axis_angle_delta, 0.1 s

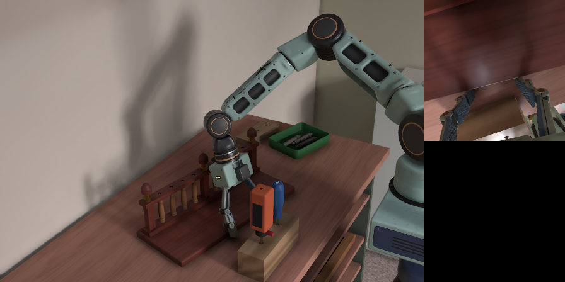R 441 81 23, -34 8 -94, -24 -97 0, 97. Base. Camera -139 1143 938, 47 -74 -48, -85 -52 -4

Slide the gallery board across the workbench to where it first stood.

position: 1.4 -0.3 0.0; rotation: 0.02 -0.96 -0.28 0.3
base: 0.0 0.0 0.0
